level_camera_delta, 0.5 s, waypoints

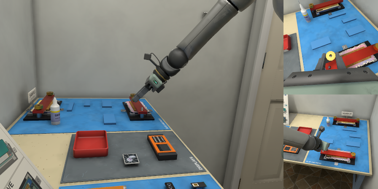R -7 212 810, -67 74 6, 8 -1 100, 29. Base. Camera 299, 2 24 97, 100 -6 0

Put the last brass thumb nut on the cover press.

R563511485499505500496 B499500500
